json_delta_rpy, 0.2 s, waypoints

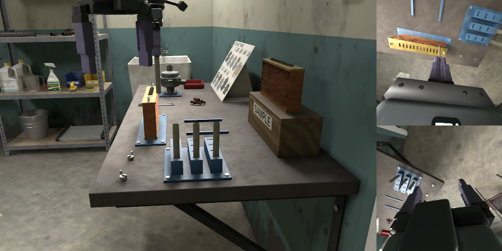R 463 2 315, 0 0 -100, 0 -100 0, 94. L 133 327 290, 0 0 -100, 77 -64 0, 2. Base. Camera 903 -254 374, -69 64 -33, 68 73 -2

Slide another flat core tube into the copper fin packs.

{"right": {"position": {"x": 0.0, "y": -0.2, "z": -0.3}, "rotation": {"roll": -0.1, "pitch": 0.0, "yaw": 0.0}}, "left": {"position": {"x": -41.0, "y": 5.8, "z": -0.5}, "rotation": {"roll": -0.1, "pitch": -0.1, "yaw": 0.0}, "grip": 0.04}, "base": {"forward": 0.0, "left": -0.1, "turn_left": 0.0}}
